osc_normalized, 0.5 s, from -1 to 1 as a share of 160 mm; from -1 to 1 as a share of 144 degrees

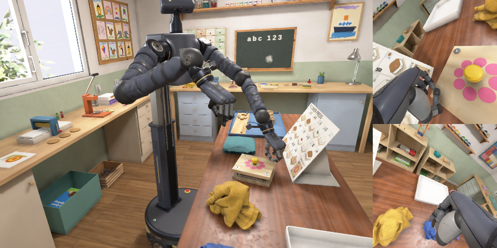R 577 -447 374, 0 -1 -100, 100 0 0, 0, tips 21 44 80, 17 48 125, 6 43 74, -10 40 66, -22 39 60. L 628 -25 54, 0 1 -100, -89 46 1, 7, tips 17 -31 107, 18 -61 108, 7 -44 64, -10 -43 57, -22 -41 52. Base. Camera 910 -1080 629, -57 75 -34, 80 59 -5

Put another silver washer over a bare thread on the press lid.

[0.000, 0.000, 0.000, 0.000, 0.000, 0.000, 1.00, 0.000, 0.000, 0.000, 0.000, 0.000, 0.000, 0.000, 0.000, 0.000, 0.000, 0.000, 0.000, 0.000, 0.000, 0.000, 0.002, 0.002, -0.018, 0.000, 0.000, 0.000, 0.80, 0.003, 0.032, 0.014, -0.005, -0.046, 0.019, 0.000, 0.000, 0.000, 0.000, 0.000, 0.000, 0.000, 0.000, 0.000, 0.000, 0.000, 0.000]
